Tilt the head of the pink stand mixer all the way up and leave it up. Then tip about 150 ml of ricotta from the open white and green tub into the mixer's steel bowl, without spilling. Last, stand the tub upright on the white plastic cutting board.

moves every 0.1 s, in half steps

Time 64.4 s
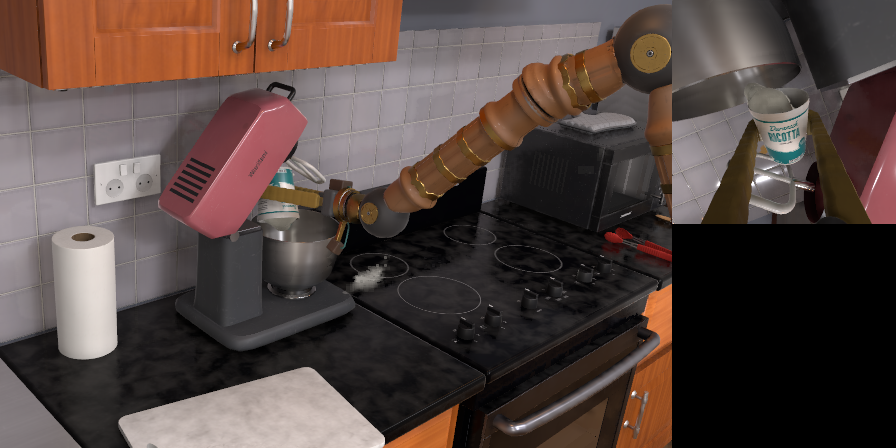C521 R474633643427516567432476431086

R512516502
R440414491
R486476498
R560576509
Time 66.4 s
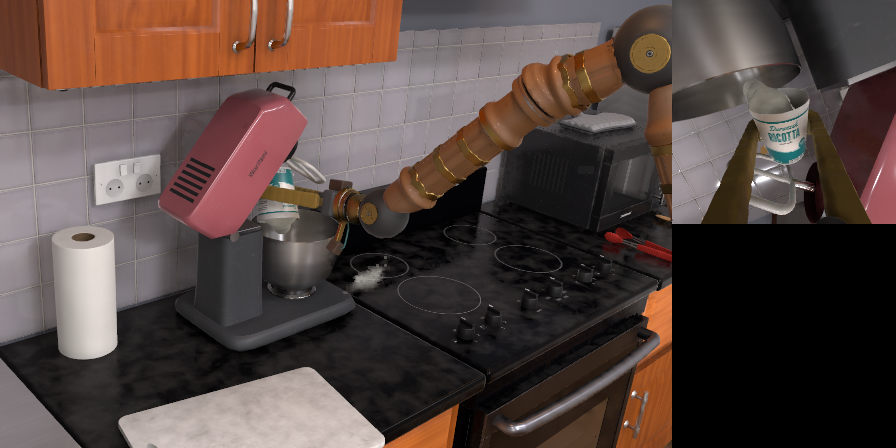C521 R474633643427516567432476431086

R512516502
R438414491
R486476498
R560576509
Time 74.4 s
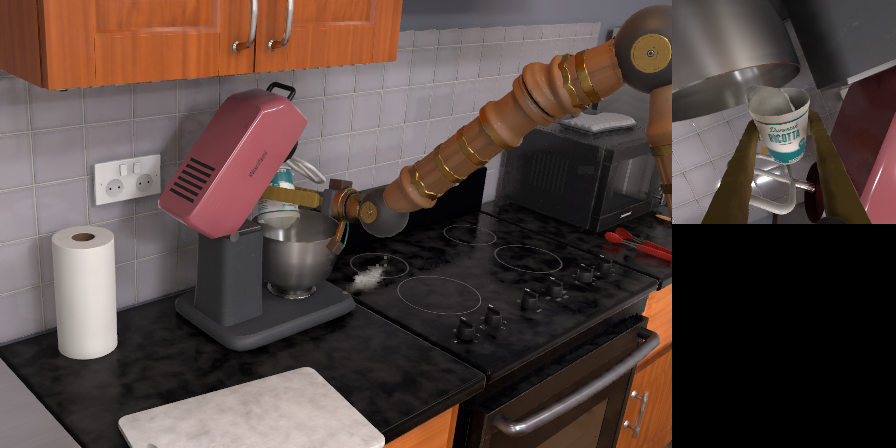C521 R472631643427515567432476431087

R512516502
R438412491
R484474496
R560576507
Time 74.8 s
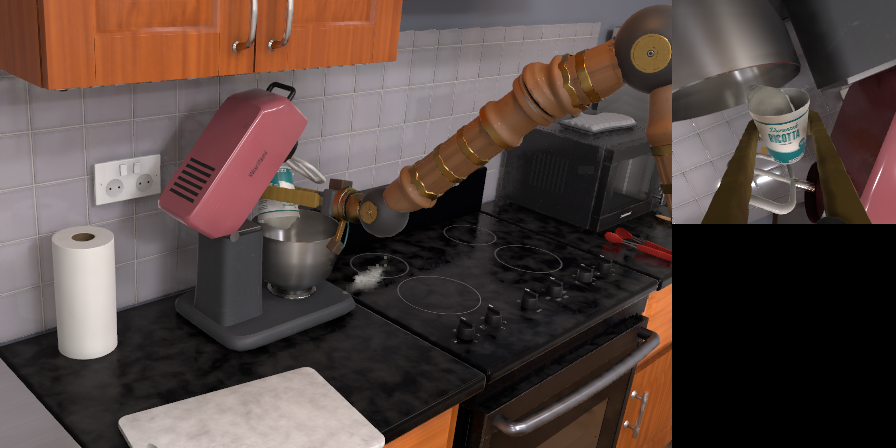C521 R472631643427515567432476431087

R512516502
R438412491
R484476496
R558576509
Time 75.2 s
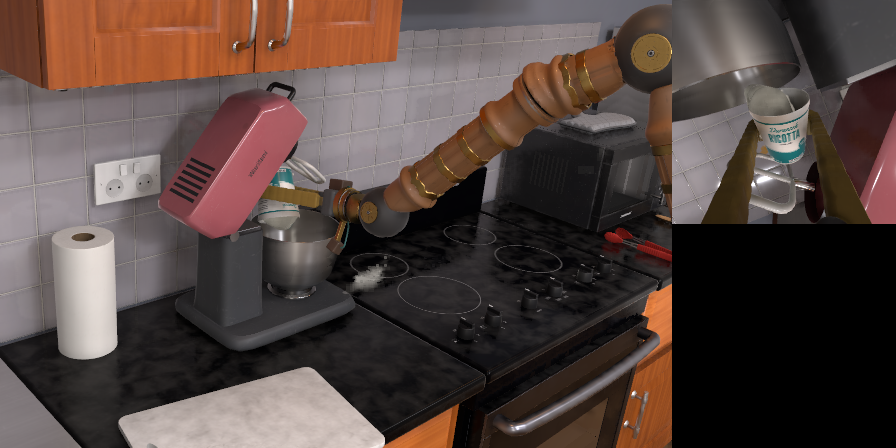C521 R474633643427516567431476431087

R512516502
R438412491
R484474498
R560576509
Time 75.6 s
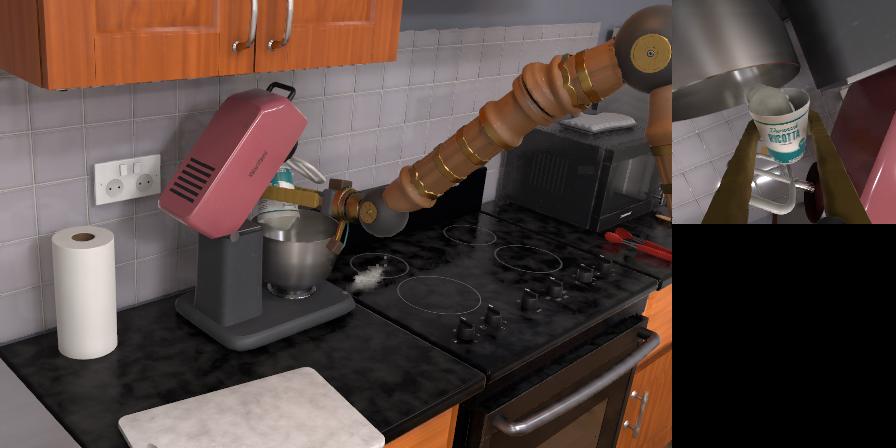C521 R474633643427516567431476431087

R512516502
R438412491
R484474496
R560578507
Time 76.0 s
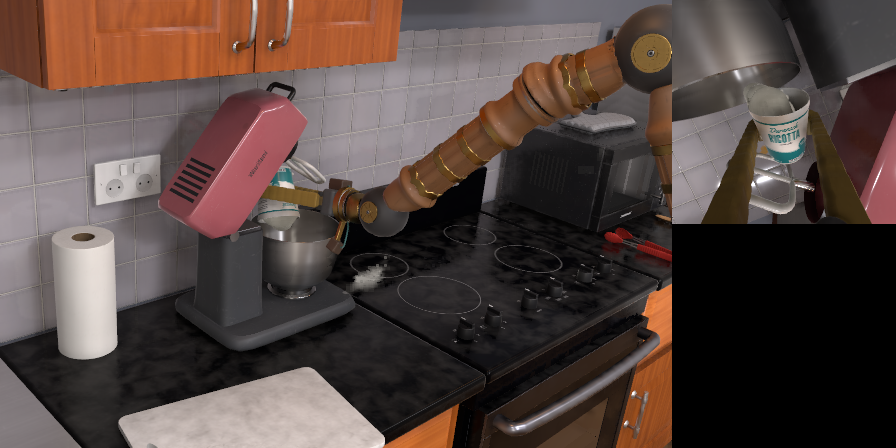C521 R474633643427516567431476431087

R528536504
R458440494
R450430493
R482470496
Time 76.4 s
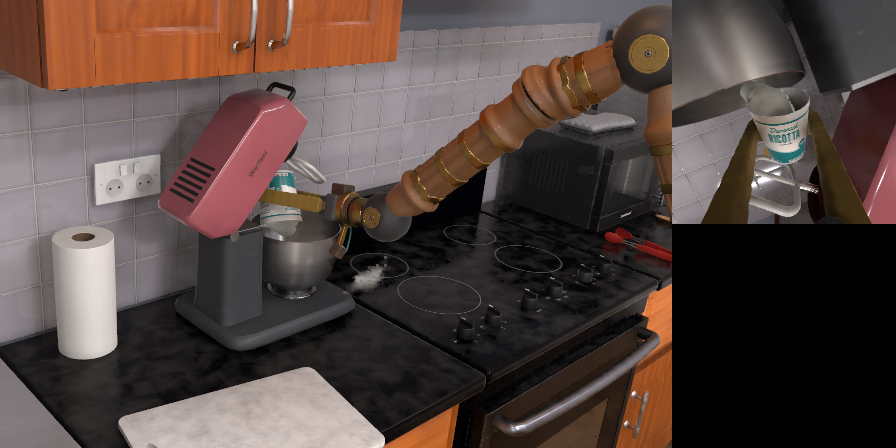C521 R473632643427515567432476431087

R498492498
hold
hold
hold
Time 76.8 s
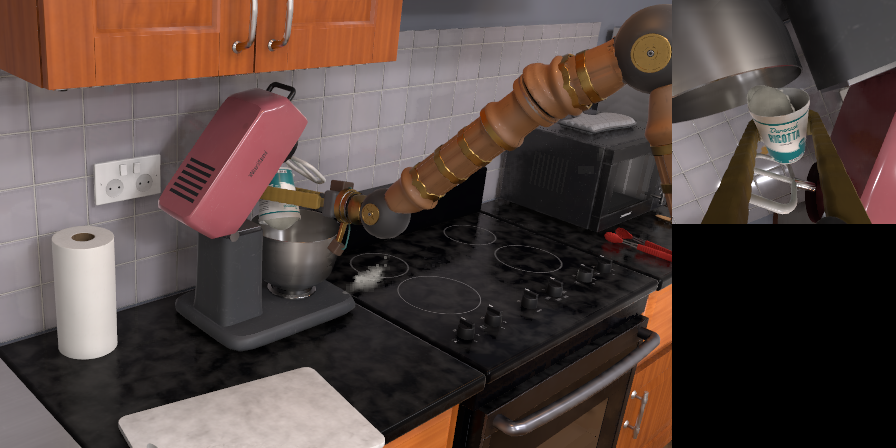C521 R472631642427515566432476430087

hold
hold
hold
hold
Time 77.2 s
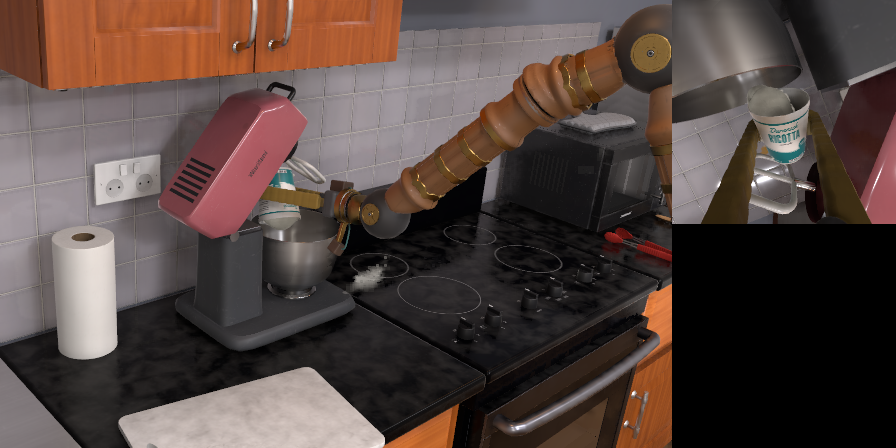C521 R472631643427515566432476430087

hold
hold
hold
hold
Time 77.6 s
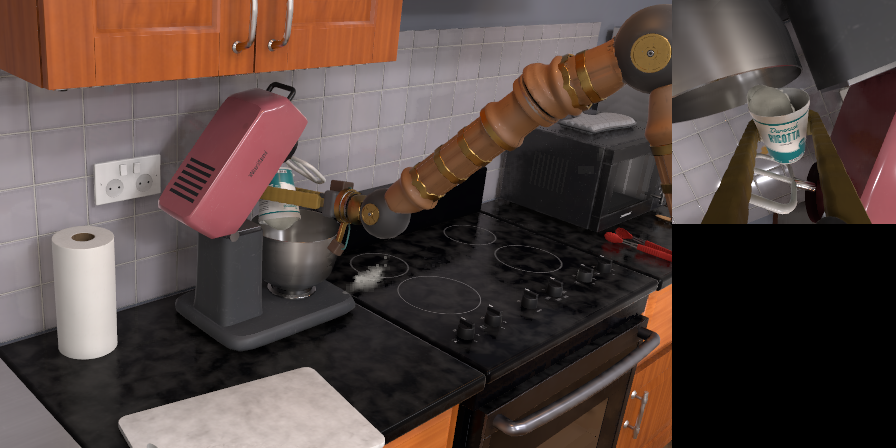C521 R472631643427515566432476430087

hold
hold
hold
hold
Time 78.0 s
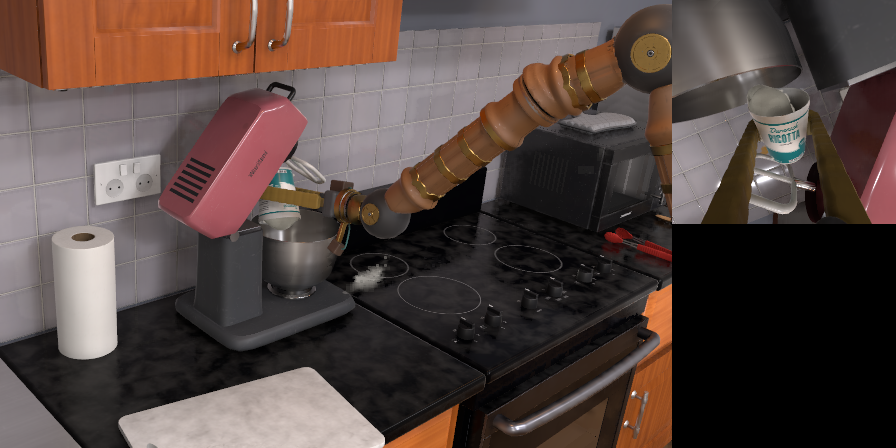C521 R472631643427515566432476430087

hold
R538550508
R560582511502500500500
R498496500
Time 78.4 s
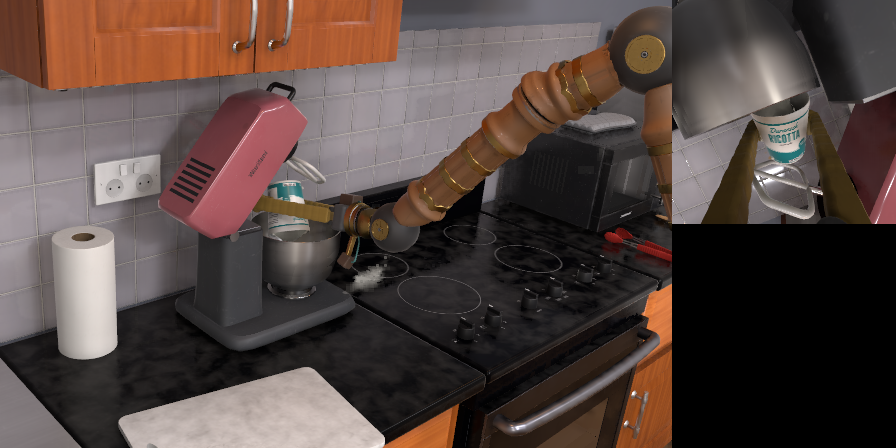C521 R478638643427515566432476430087

R434410489
R488482496
R562580509
R514518504
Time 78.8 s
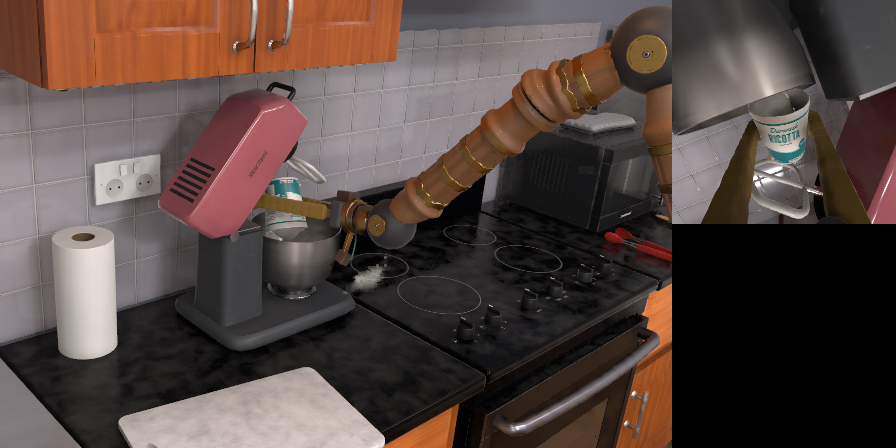C521 R479640643427514566432476430087

R440414491
R486478496
R560578509
R514516502
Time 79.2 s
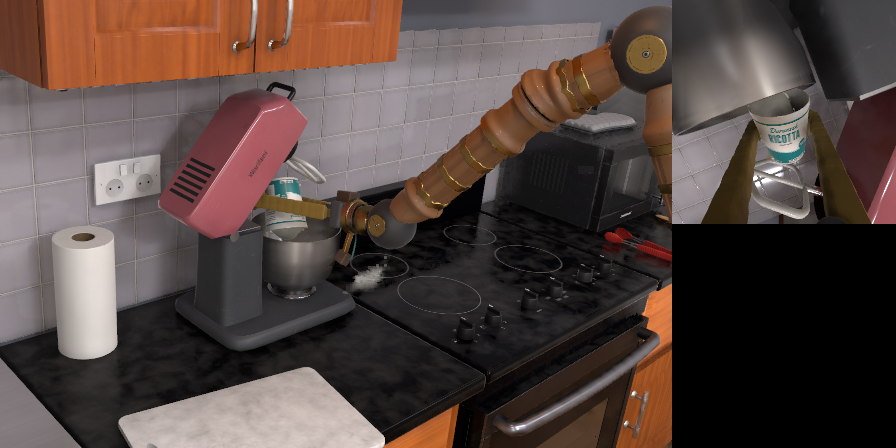C521 R479640644427514566432476430087

R440414491
R486478498
R560578509
R514518502
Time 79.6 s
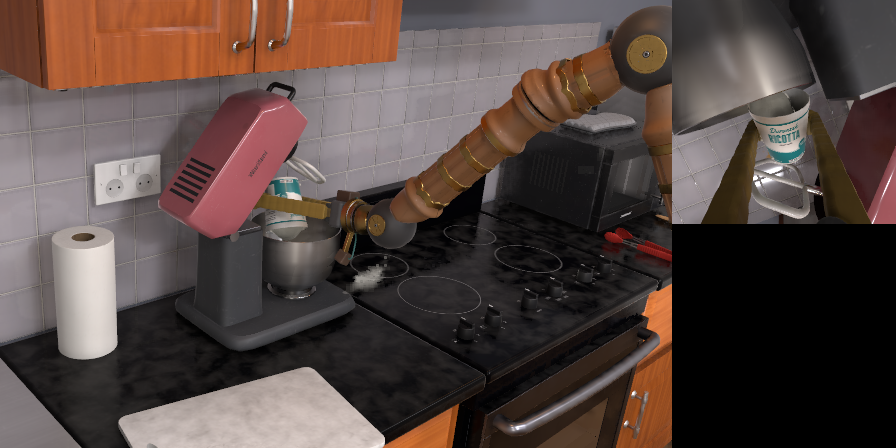C521 R479640644426514566432476430087

R440416491
R486478498
R560578509
R514516502
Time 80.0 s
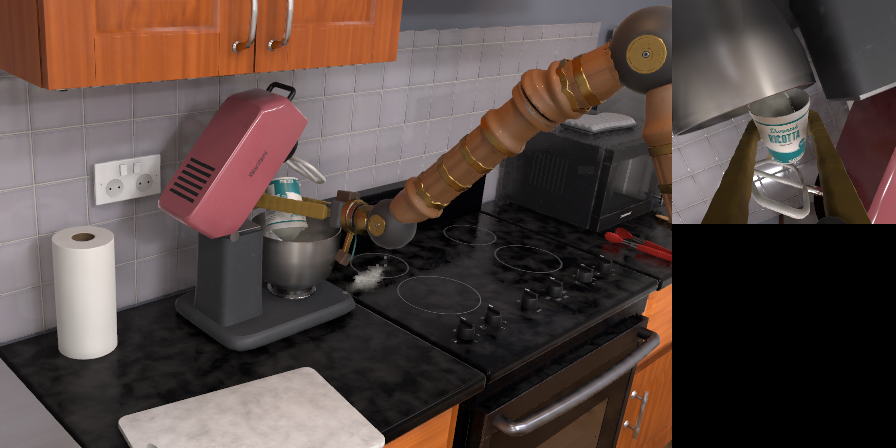C521 R479640644426514566432476430087

R440414491
R486478498
R560580509
R514518502
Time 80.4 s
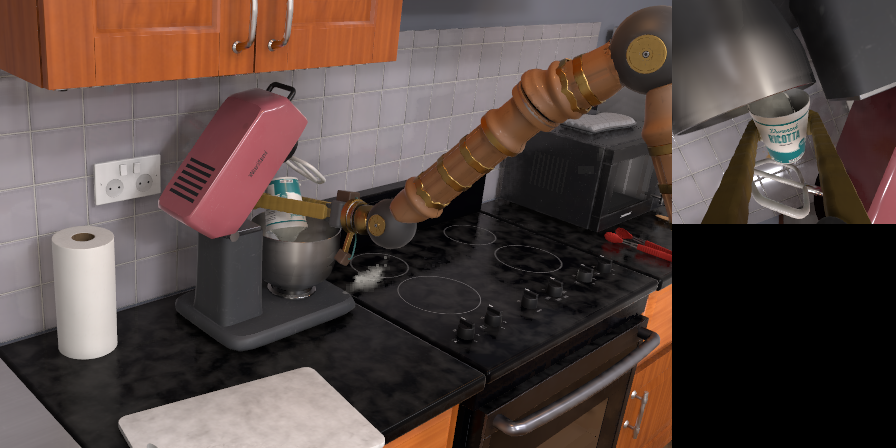C521 R479640644426514566433476430087

R440414491
R486478498
R560580509
R514518502
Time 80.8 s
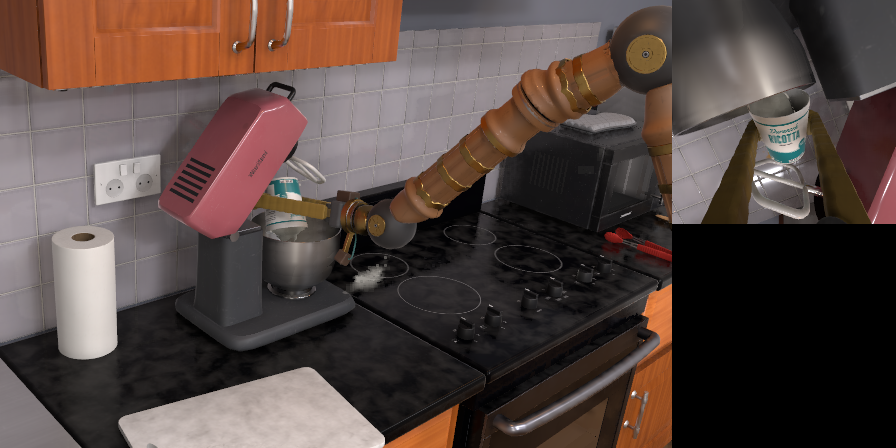C521 R479640644426514566432476430087

R440414491
R486478498
R560578509
R514516502
